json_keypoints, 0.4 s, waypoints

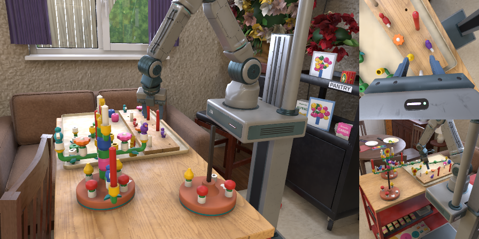R 466 -5 134, -14 -30 -94, -90 43 0, 53. Base. Camera 741 1062 493, -33 -89 -32, -94 33 4
{"arm": {"points": [483.2, 31.5, 247.3, 499.3, -20.5, 134.3, 433.2, 10.7, 134.2]}, "base": [0.0, 0.0, 0.000]}

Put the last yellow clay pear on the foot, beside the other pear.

{"arm": {"points": [513.0, 13.4, 193.3, 528.5, -39.7, 80.7, 463.2, -6.7, 80.0]}}
